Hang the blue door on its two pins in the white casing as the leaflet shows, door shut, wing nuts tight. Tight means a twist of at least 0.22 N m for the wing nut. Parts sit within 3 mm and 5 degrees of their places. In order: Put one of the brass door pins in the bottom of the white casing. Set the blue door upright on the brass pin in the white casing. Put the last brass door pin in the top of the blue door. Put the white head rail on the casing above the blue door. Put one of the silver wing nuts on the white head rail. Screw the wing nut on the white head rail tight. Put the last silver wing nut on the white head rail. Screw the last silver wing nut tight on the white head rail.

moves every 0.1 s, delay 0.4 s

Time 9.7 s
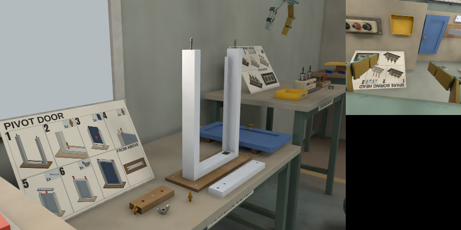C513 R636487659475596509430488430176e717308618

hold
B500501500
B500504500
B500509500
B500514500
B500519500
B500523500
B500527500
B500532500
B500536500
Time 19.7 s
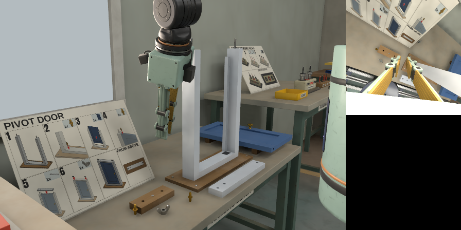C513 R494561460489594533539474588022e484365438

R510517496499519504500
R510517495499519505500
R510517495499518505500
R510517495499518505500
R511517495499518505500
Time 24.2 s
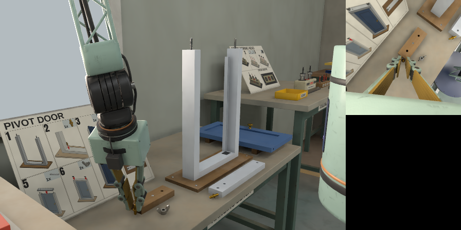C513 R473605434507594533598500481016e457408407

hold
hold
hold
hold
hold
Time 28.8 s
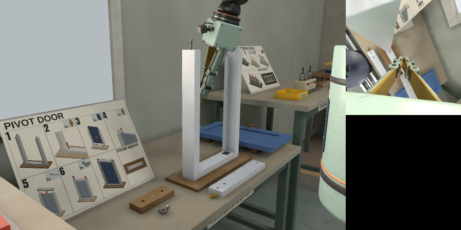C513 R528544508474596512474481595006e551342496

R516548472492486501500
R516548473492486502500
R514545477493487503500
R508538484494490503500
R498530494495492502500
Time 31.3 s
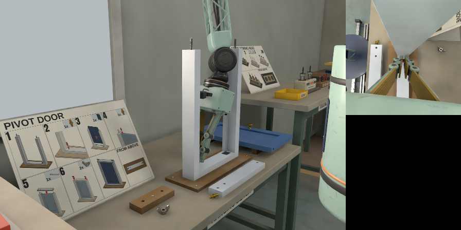C513 R522596497475594477433500574006e535400531

R500506500
R500505500
R500503500
hold
hold
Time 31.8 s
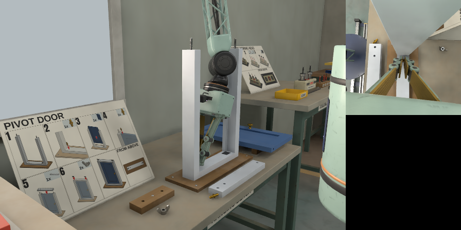C513 R522599497475594477433500574006e535403532

R500500500500500500515
R500500500500500500511
hold
hold
hold
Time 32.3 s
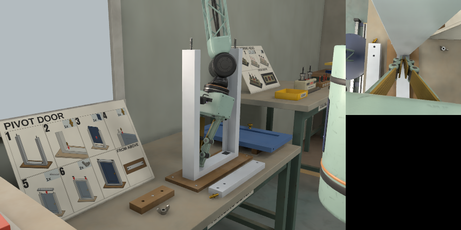C513 R522600497475594477433500574006e534404532

hold
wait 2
R501494501
R503488500
R511484494
R521485485
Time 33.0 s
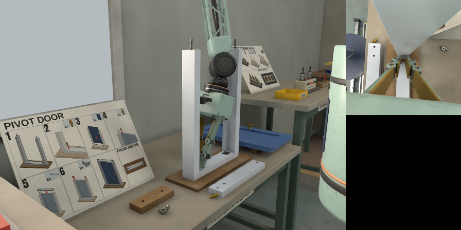C513 R522600497475594477433500574018e534404532

R531487478
R536489474499501500500
R537492478499503500500
R536493486499505499538
R534493499498509499500
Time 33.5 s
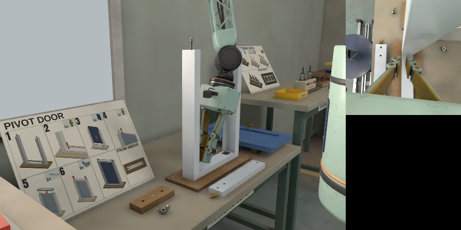C513 R530593491475594478433500574018e540398532

R531494511498513498500
R529494521498517498500
R528495526499519497500
R528495530499519497500
R527496531499519497500
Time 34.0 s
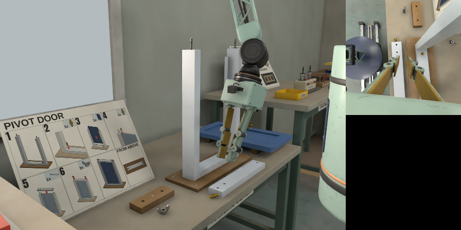C513 R547589486472594480441500581038e553398539

R527497532499519497500
R526498532500520497500
R525499533500520496500
R524499534500520496500
R523500535501519496500
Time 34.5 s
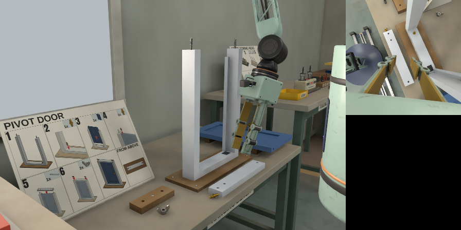C513 R561586500470595487472504596056e577394545

R521501537501519496500
R519502538501519495500
R517502539501520495500
R514501539501520495500
R512501540501519495500
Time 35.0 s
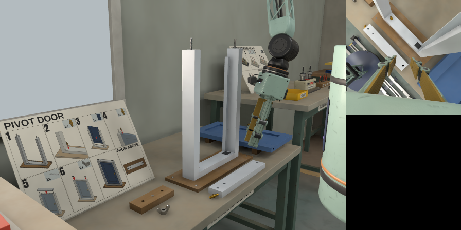C513 R575586520472596497510506599056e597390546

R509502541501519495500
R507502541501520495500
R503501540501520495500
R500500540501520495500
R497500539501519496500
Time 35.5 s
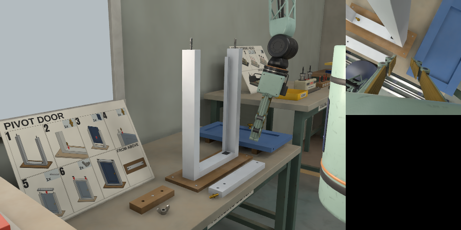C513 R583587540479598505544505590056e600387545

R494500538501519496500
R490499536501519496500
R487499535501520496500
R485498533500520497500
R484498532500520498500
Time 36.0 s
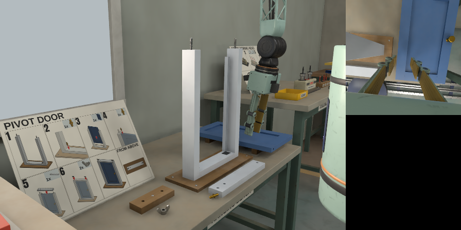C513 R584588559488599510573502568056e595386544

R482498531500519498500
R480498530500519499500
R479498530499519499500
R479498530499520500500
R479499528499520500500
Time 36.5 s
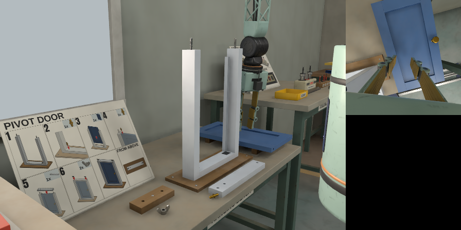C513 R577588575497599511592499538056e584388544

R479499526499520500500
R479500525500519500500
R479501525500519501500
R479501526499519501500
R480501527499520502500
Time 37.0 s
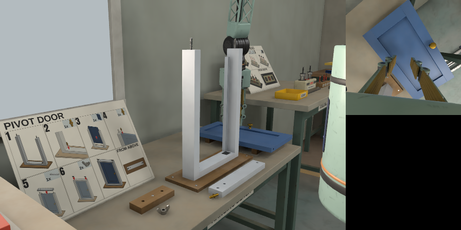C513 R566587589502600508600498503056e575392543

R480501527499520502500
R480501527500519502500
R480499528500519502500
R481499528499519502500
R482501528499518502500
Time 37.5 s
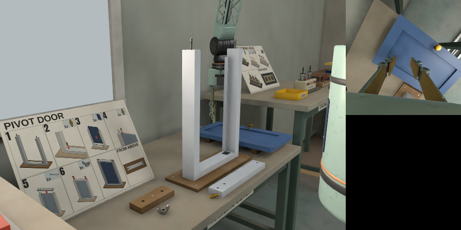C513 R556588603503600503595499468056e570400545

R484505524500516502500
R489511516501511502500
R495514508501505502500
R499511502
hold
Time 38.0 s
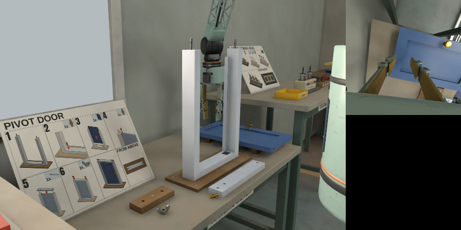C513 R546588617501600499579498438056e566410548

hold
R501500500501500500500
hold
R500502500
R500506500
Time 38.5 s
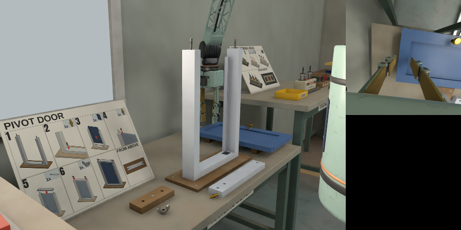C513 R545592619500600500576500435056e566415549

R500511500
R500515500
R500515500
R500511500
R500506500
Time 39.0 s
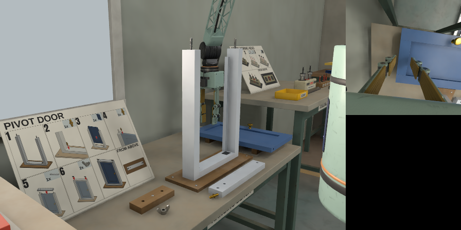C513 R545594619500600500576500435056e566416550

hold
hold
hold
R501501500500500500460
R501501500500500500460
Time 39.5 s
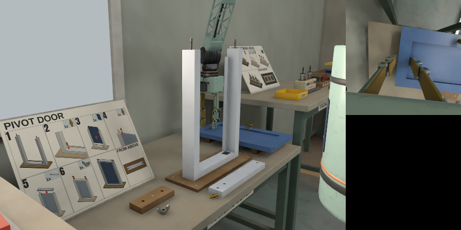C513 R545599619500600500576500435056e566420551

R500501500501500500460
R499501500501500500460
R500501500500500500490
R500501500500500500490
R500501500500500500490
hold
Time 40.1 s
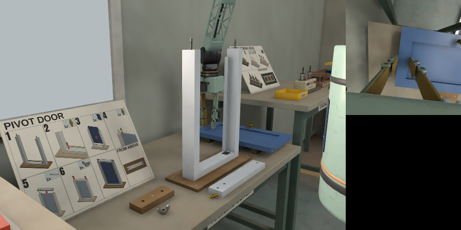C513 R545599619500600500576500435041e566420551

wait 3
R500498500501500501500
R500496500501500502500
R501492499502501503500
R501489499502501503500
R502487499502501503500
R502487499502501503500
R501488499501500502500
